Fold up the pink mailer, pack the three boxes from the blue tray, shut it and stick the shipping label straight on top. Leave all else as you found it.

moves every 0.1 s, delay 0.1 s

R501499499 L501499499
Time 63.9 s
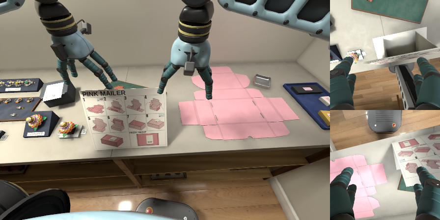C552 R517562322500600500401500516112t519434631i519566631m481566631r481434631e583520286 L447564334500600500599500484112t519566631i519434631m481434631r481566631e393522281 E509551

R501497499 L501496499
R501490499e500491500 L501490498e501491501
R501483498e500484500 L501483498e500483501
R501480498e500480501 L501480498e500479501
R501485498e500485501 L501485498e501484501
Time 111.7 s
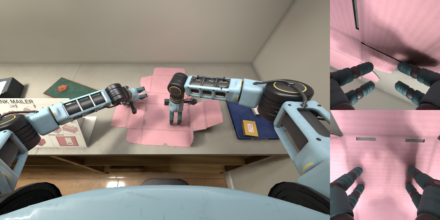C558 R516647339500600500499500400082t519451631i519549631m481549631r481450631e581571304 L465647367517580557408534480035t519526610i519475610m481475609r481525610e403583285 E500558

Rt499502500i500491500r500502500 Lt499495495
Lt499495495
Rr500503500
Lt500495495
Rt499501501
Rm500492501
Ri500493501 Lt500495496
Rt499500501i500494501
L508498500498500498500
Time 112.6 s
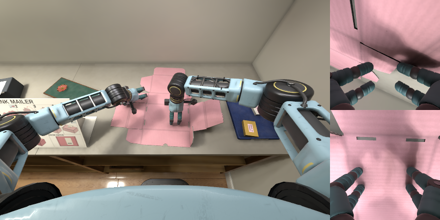C558 R516647339501600500498500400079t519452631i519547631m481549631r481451631e581571304 L465648367518580557408534480034t518525609i519475610m481475609r481525610e403583285 E500558

Ri500495501m500492501r500502501 L507493500495506499500e500499501
Rr500502501 L505490500492510499500e500497502
L504491500489513501500
Ri500496501 L502495500488513502500
Rt499500500 L500498500487513503500t500497499
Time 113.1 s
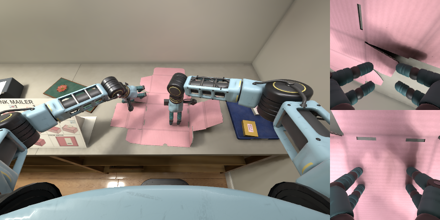C558 R515648339500600500498500400079t519452631i519547631m481549631r481451631e579571305 L465645367525586544406531491032t518522607i519475610m481475609r481525610e403581287 E500558

Ri500497501m500492501 L498500499487512503500t500501501
L498501499487512504500t500503502
Rt499500500 L498502499487512504500
Ri500498501 L498501499486513504500
L499501499488511503500
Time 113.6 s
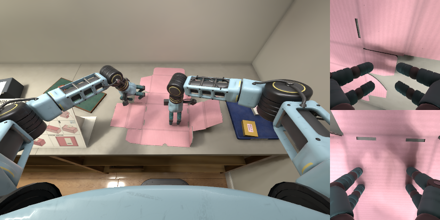C558 R515648339500600500498500400079t518452631i519547631m481549631r481451631e579571304 L464645365526594520403525504034t518525609i519475610m481475609r481525610e408578292 E500558

Rm500491501 L499500500492507502500
Ri500499501 L500501500
Rt500499500
hold
Ri500500501
hold
Ri500500502
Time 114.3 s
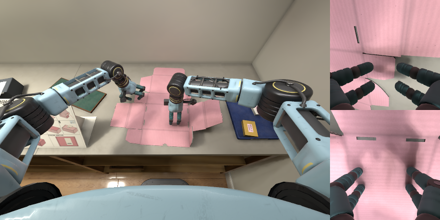C558 R515648339500600500498500400079t518452631i519547631m481549631r481452631e579571304 L464645365525596512403524508034t518525609i519475610m481475609r481525610e411577294 E500558

Ri500501502 L501502502
hold
Rm500493501
Rt500498500i500501501 L500501501
Rm500495501
Ri500502500
Rm500496500r500501500
Le498493503
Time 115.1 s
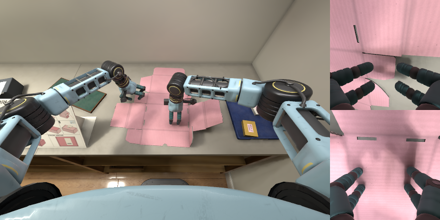C558 R515647339500600500499500400079t518452631i519547632m481546631r481452631e579571304 L464646365525596512403524508034t518525609i519475610m481475609r481525610e411577295 E500558

Rt501498500m500497500 Le497483507
Le497476509
Rt501497500i500503500m500498501r500500501 Le499472510
Le501471510
Rt500497500m500499501 Le503471509
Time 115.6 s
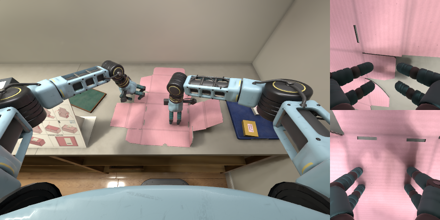C558 R515647339500600500499500400080t519451631i519548631m481546631r481452631e579570304 L464645365525596512403524508034t518525609i519475610m481475609r481525610e411567298 E500558

Ri500503500 Le506472510
Rm500500501 Le507475508
Ri500503500
Rm500500501r500499500
Ri500503500m500501501
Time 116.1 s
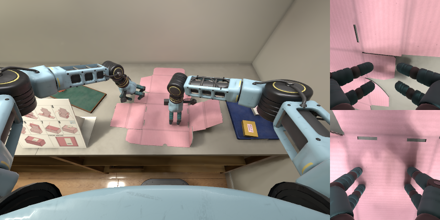C558 R515648339500600500499500400081t519451631i519548631m481547631r481452631e579571304 L464646365525596512403524508034t518525609i519475610m481475609r481525610e413559301 E500558

hold
Rr500498500
Rm500502500
Ri500504500 L499502501497504498500
Rm500503500 L496505501490513492500
Rr500497500 L496510500486518488500
Rt499498500 L498516500488516488500
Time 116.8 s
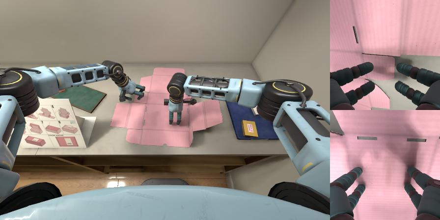C558 R515648339500600500499500400081t519451631i519548631m481547631r481452631e579571304 L463647365531595503406530515034t518525609i519475610m481475609r481525610e416564302 E500558

Rm500504501 L501517499493510492500
hold
Rr500496500 L503505499499501499500
Rm500504500 L508502499
Rm500505500 L510502499
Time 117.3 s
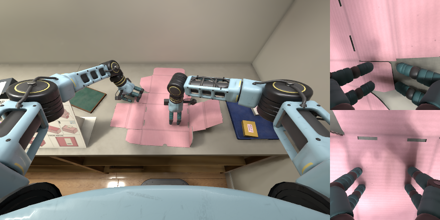C558 R515648339499600500499500400083t518451631i519550631m481547631r481453631e579571304 L464651364539591490411541523034t518524609i519475610m481475609r481524609e423570303 E500558

Rr500496500 L508501500t500501501
Ri500502500m500506500r500495500 Lr500501501
Rt500499500
Ri500501500
Rm500507500
L505502500501501499500
